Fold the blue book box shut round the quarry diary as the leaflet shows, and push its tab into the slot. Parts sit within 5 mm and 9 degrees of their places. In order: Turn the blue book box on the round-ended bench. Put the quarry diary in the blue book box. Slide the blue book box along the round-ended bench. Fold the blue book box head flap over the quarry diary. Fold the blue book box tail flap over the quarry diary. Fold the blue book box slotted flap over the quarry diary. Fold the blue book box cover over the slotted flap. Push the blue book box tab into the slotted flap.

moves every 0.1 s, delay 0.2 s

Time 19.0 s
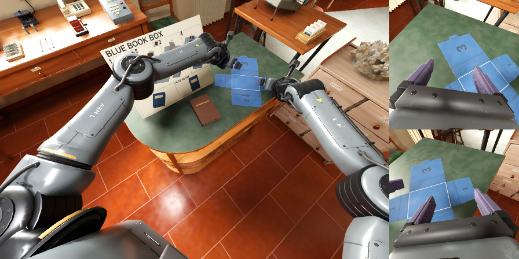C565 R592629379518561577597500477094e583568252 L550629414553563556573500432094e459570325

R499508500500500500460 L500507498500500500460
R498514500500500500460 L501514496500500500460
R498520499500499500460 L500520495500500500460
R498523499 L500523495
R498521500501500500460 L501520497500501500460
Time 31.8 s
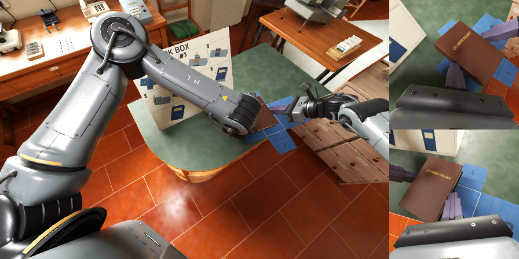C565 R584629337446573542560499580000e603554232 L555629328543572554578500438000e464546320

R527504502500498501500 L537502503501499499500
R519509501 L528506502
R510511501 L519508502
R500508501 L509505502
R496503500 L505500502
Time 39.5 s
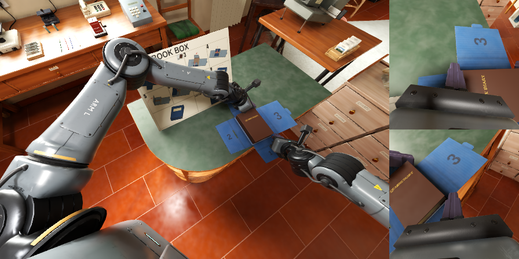C565 R591644312517571568597500476000e617562206 L573643351571568517523500403000e457561325

R491501495500501500500 L492501495
R489501494 L490501494500501501500
R486501493500501501500 L487501493
R485501492 L485501492500502500500
R483501491500502500500 L484501491500503500500
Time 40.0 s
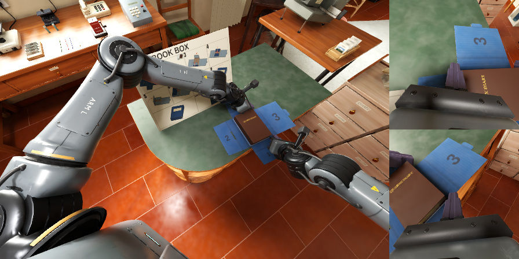C565 R589644311518571568597500475000e617562207 L570643350571569516522500403000e454560326

R483501490 L485501491500503500500
R482501490499502500500 L485501491500503501500
R483501490499503500500 L485502491499503501500
R483501491500503500500e495496512 L485502491499503500500e483503502
R483501490500503500500 L485502491500503500500e483506503
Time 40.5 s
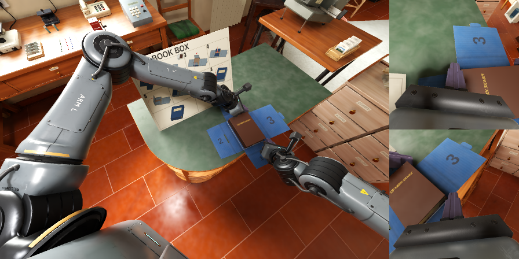C565 R580644306519571568596500472000e616562210 L562643345572569513518500402000e446558328

R483501489500503500500 L486502490500504501500
R484501490500503500500 L486502490500504501500
R483502490499504500500 L486502490500504500500
R483502490499504501500 L487502491500504500500
R482502490500504501500 L487502491500505501500
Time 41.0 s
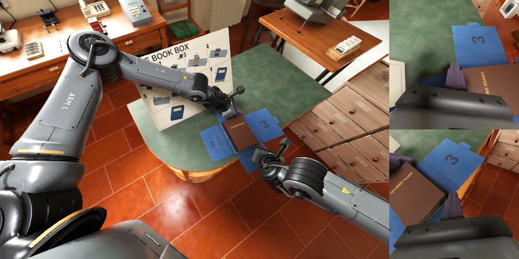C565 R571644300524571566594500466000e613561217 L554643340572569508511500401000e437559329

R483502489500504500500 L487502490499505501500
R483501489499504500500 L487502490499504500500
R483501490499505500500e477491530 L487502490500504500500
R483501490500505500500e471483534 L488502490500505501500
R483502489500505500500e467481534 L489502490500506501500
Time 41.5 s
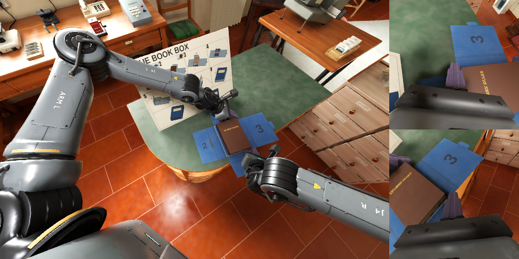C565 R562644295528572564591500459000e606561228 L548643335573569502504500400000e431558329

R484502489499505500500e465480531 L489502491500505501500e489505500
R485501490499504500500e464481527 L489502491500505501500e488508500
R486501491499504500500e468484522 L491502492499505501500
R489501492499504500500e473488517 L493502493499504500500
R492502494500503500500e477490513 L494502494500503500500
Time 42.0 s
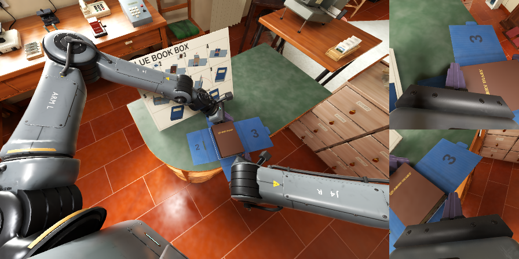C565 R554644290533571562588501452000e588551245 L543643331573569497495501400000e424559329

R493502495500502500500e483491509 L495502495
Re490496505 L497502496500501501500
hold
hold
hold
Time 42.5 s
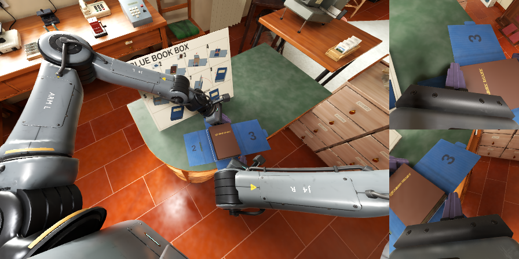C565 R550644287537571560585500447000e577546251 L540643329572569493490500401000e422559329

R502496498e500487496 L501498500
R505492498499499500500e502479492 L501494501
R508493502499493500500e524491481 L501493502
R509496509500486500500 L500495503500499500500
R508498511500483500500 L500497502500498500500
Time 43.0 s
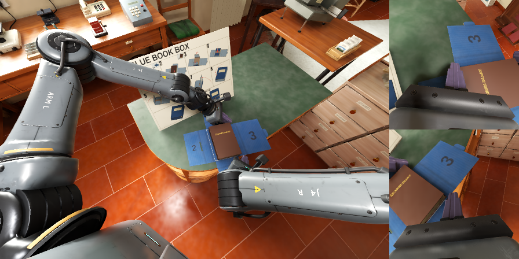C565 R551642286536572560585500448000e577541250 L540642329572569492489500401000e423558329

R505499511500482500500 L499498501
R502499512500482501500 L497500501500499500500
R501499512500482501500 L497500501500498500500
R500499512500482500500e531516459 L498500502
R499499512501482500500e527522462 L498500501500499500500
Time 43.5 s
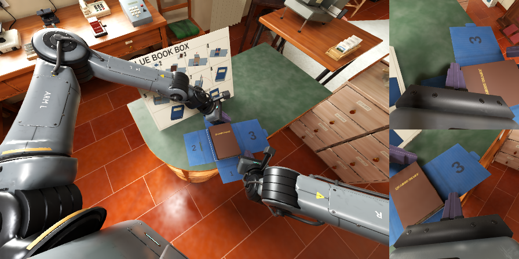C565 R554641293515572567598500478000e601544230 L539640330572569494492500400000e421558329

R499499512501482501500e522523466 L497500501500499500500
R499500512500481501500 L497501501500498500500
R498500511500481500500 L497501502
R498500511501482500500 L498501502500499500500
R497500511501482501500 L498500501500498500500
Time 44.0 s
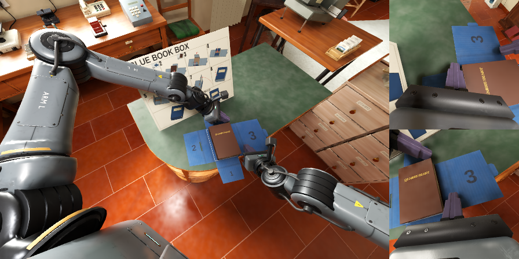C565 R554641299492572568599500512000e614553212 L537641331572569497495500400000e420558328

R497500510500482501500 L497501501
R497500510500482500500 L497501501500499500500
R496500510500482500500 L497501502500499500500
R495501509500483500500 L498501502500498500500
R495501508500483500500 L498502501
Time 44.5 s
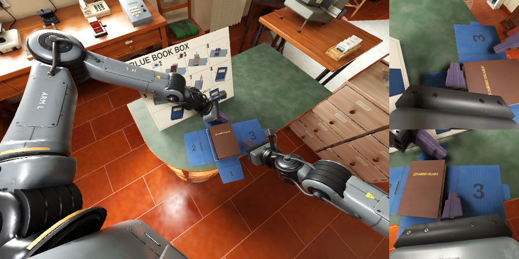C565 R552641305469572562589500546000e615555209 L536641331572569498498500400000e418558328

R494500507500483500500e494497513 L498503500500499500500
R492500506500484500500e494495513 L498503501500499500500
R493500503500490500500 L498503501500499500500
R494500500 L499504500
R495500499 L500504499
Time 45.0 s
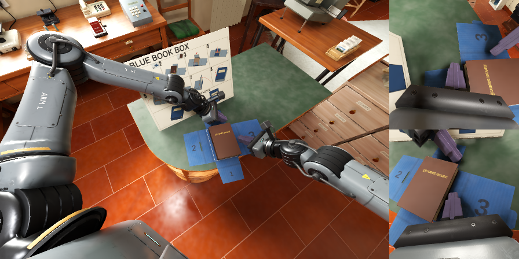C565 R548641308451572549571499571000e613554214 L535642332572569500500500400000e417559328

R496500499 L500504499
R496500499
R495500498
R495500498
R496500499
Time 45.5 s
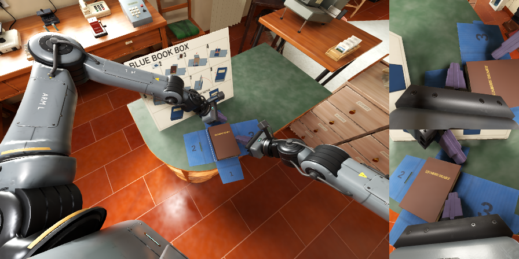C565 R546641308451572549570499571000e612554216 L535643332573569501500500400000e417560328

R497501499
hold
hold
R500500499
R503499500
R506499501
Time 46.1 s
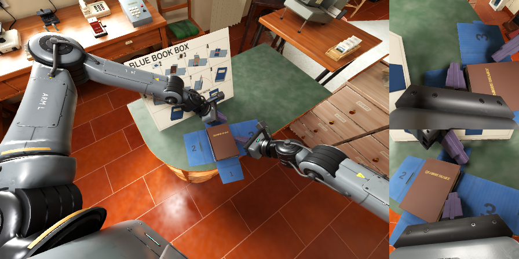C565 R545641308451572549570499571000e612554216 L535643332573569501500500400000e417560328

R505499501
hold
hold
hold
hold
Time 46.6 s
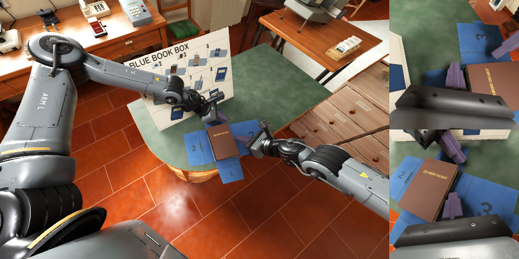C565 R546641308451572549570500571000e612554215 L535643332573569501500500400000e417560328

hold
R499500498
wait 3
R505492498 L501496497
R510483495 L504488495
R519477489500499500500 L510479493500501499500
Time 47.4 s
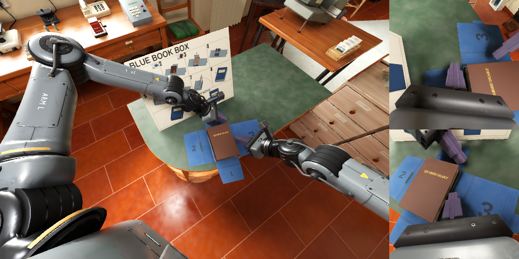C565 R546641308451572549570500571000e613554215 L535643332573569501500500400000e417560328

R526474484501499501500 L513476492
R532475480e511497460 L516478489500501499500
R537479478500499501500e511501457 L518482486
R539482478e507500461 L519486485500501499500
R541484480501499501500e504499464 L521487484500501498500e519491500
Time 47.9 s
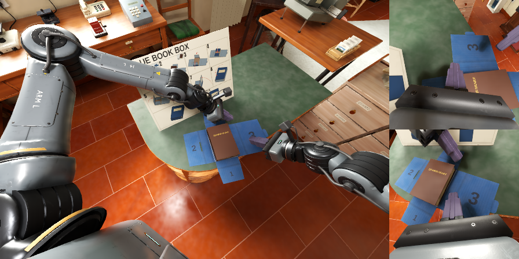C565 R556630302450571549570499572000e617550200 L539633329573568500499500400000e420555328

R543488483e504505469 L522491481500501498500e520494500
R545490485501498501500e503509475 L524492479500501498500e522498500
R547493489 L525495476500501499500e525499500
R548495493 L527496474500501498500e528500499
R549498498500499501500 L528498472500502498500e530501498
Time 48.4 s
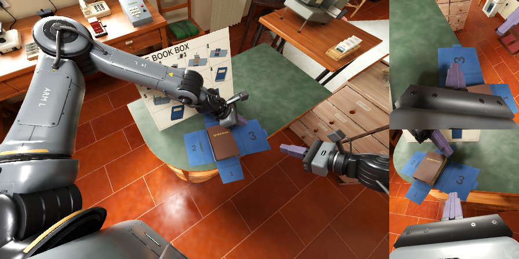C565 R581620290447569549568500573000e620552181 L552626318575566498497500400000e430552328

R548500503501498501500 L529500469500502498500e532503497
R547502509 L529501467500501498500e535504495
R546504513501499501500 L529502465500501498500e536504493
R544507516 L529504465500501498500
R541508518501499500500 L527505466500501498500
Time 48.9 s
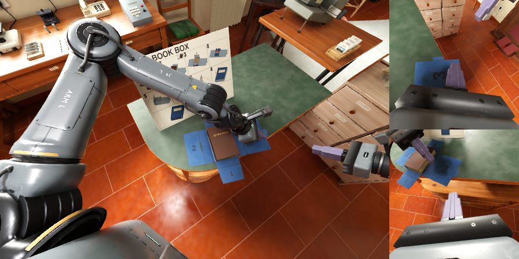C565 R608619290445568549566500575000e620551183 L568626301577563496495500400000e448552327

R534507517501499500500 L522504471
R526506513 L517503478500501499500
R514503507 L509502489
R504501502
hold
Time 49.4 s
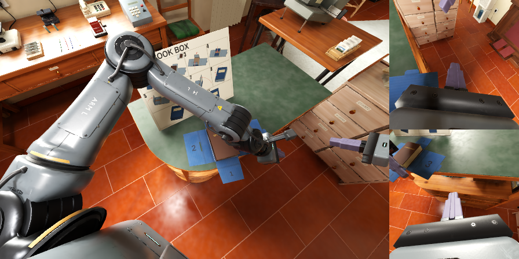C565 R628622298443567548565500576000e617554201 L581627285579561495493500400000e464556322

hold
hold
B498498506
B495495516
L500501499 B491491528
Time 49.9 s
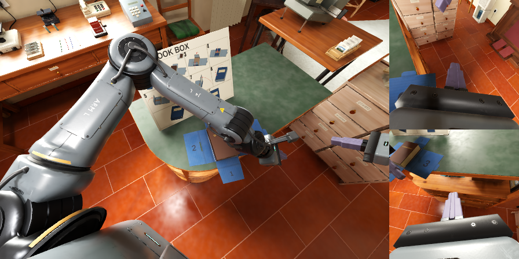C565 R630623299444567549565500576000e617554202 L582628284579561495493500400000e465556322

R499501499500500501500 B487488538
B485485548
B483483557
B480480564
B478478569
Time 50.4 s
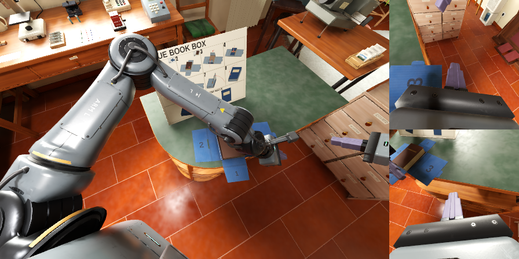C565 R630623299443566549565500576000e617555203 L582628284579561494493500400000e465556322

B478477573
B477476575
R501499501 B477476576
B477477575
B478478572
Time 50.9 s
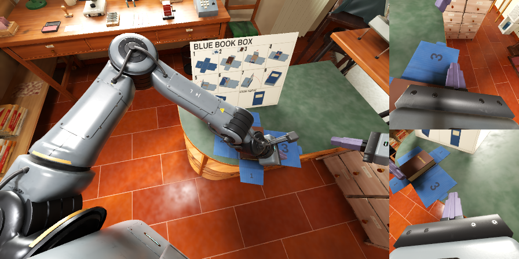C565 R630623299443566549565500576000e617555203 L582628284579561494493500400000e465556322

B480479567
B482481560
B484483552
B486486544
B489491534
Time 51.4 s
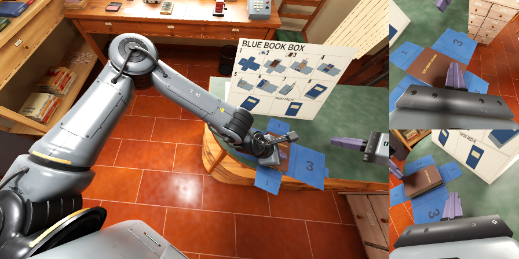C565 R630623299443566549565500576000e617555203 L582628284579561494493500400000e465556322

B492496522
B496499511
hold
hold
hold
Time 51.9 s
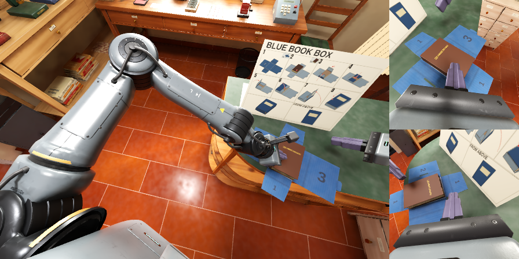C565 R630623299443566549565500576000e617555203 L582628284579561494493500400000e465556322

hold
hold
hold
hold
R499505509 L505500497
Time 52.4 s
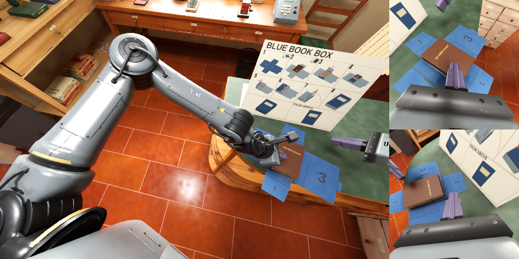C565 R630623299443566549565500576000e617555202 L582628284579561494493500400000e465556322

R496510519 L511499494
R494515530 L518499493
R494520537 L522500491
R494525537500501500500 L522504490
R494528532 L519509491500501500500
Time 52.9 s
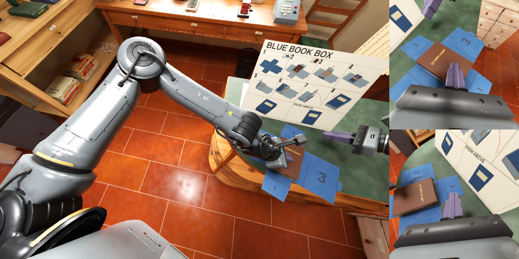C565 R628627307443566548565500576000e615558211 L587628282579561494493500400000e470557320

R496526521 L512513493
R498521512 L506514497
R500512505 L503508499
hold
hold
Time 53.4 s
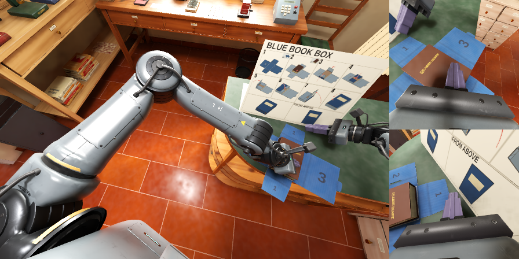C565 R626641322443566549565501576000e607572228 L596633278579561494492500400000e478562315

L500500500
hold
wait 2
R501500501
hold
hold
